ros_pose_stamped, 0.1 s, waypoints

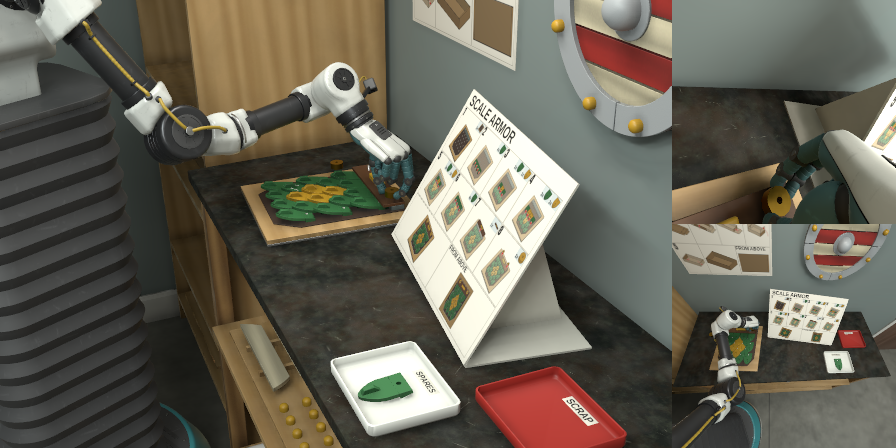R 467 -520 50, 0 0 -100, 25 -97 0, 20, tips 16 29 125, 24 64 126, 6 64 126, -10 41 57, -21 41 52. Base. Camera -688 -1567 748, 62 65 -44, 71 -71 -4
pose: {position: {x: 0.4665, y: -0.5201, z: 0.0501}, orientation: {x: 0.992, y: 0.128, z: -0.002, w: 0.001}}
gripper: {position: 0.0202}
thumb: {thumb_x: 0.0155, thumb_y: 0.0289, thumb_z: 0.1247}
index: {index_x: 0.0237, index_y: 0.0644, index_z: 0.1257}
middle: {middle_x: 0.0064, middle_y: 0.0637, middle_z: 0.1258}
ring: {ring_x: -0.0098, ring_y: 0.0414, ring_z: 0.0571}
little: {little_x: -0.0215, little_y: 0.0407, little_z: 0.0515}
base: {forward: 0.0000, left: 0.0000, turn_left: 0.000}

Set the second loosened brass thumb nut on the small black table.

pose: {position: {x: 0.4661, y: -0.5207, z: 0.0528}, orientation: {x: 0.977, y: 0.213, z: -0.001, w: 0.000}}
gripper: {position: 0.0056}
thumb: {thumb_x: 0.0147, thumb_y: 0.0406, thumb_z: 0.1219}
index: {index_x: 0.0226, index_y: 0.0580, index_z: 0.1238}
middle: {middle_x: 0.0062, middle_y: 0.0580, middle_z: 0.1236}
ring: {ring_x: -0.0099, ring_y: 0.0419, ring_z: 0.0564}
little: {little_x: -0.0211, little_y: 0.0408, little_z: 0.0514}
base: {forward: -0.0001, left: -0.0001, turn_left: 0.000}
